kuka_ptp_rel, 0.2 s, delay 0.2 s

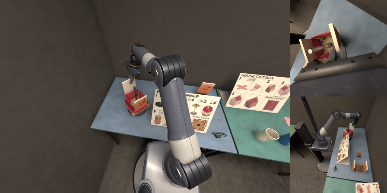R joints -30 53 47 21 86 71, 516 362 259, -27 26 -93, 69 73 1, 10. Torso joints 555. Base. Head 10 53. Camera 15 167 772, 59 10 -80, 17 -99 0

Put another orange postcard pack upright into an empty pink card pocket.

GRIP(6.8)
